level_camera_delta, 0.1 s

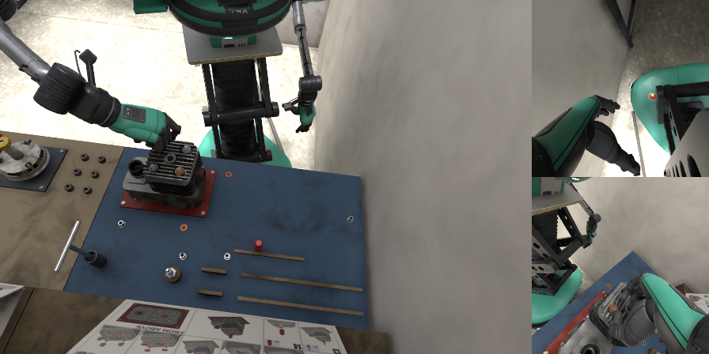R -213 553 392, -1 100 6, 99 0 14, 13, tips 18 27 106, 17 66 107, 6 44 66, -10 42 59, -22 41 53. L 158 886 763, -40 76 52, -57 -65 51, 96, tips 15 12 123, 21 -106 124, 4 -106 125, -13 -107 122, -28 -104 102. Base. Camera 1522, 5 87 48, 100 -6 0

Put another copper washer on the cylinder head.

R501473500500500500501t499500500i500500500m500500506r500500504l500499503 B500500500
